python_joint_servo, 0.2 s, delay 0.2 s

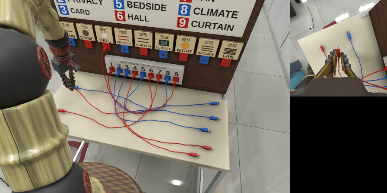R joints -27 30 32 82 9 31 -48, 593 308 122, 5 12 -99, 92 -40 0, 12. Torso joints 313. Camera -42 -174 820, 66 12 -74, 17 -99 -1
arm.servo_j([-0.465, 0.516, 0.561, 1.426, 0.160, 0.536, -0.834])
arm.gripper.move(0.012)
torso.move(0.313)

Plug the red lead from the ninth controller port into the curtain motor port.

arm.servo_j([-0.361, 0.355, 0.560, 1.563, 0.107, 0.555, -0.586])
arm.gripper.move(0.000)
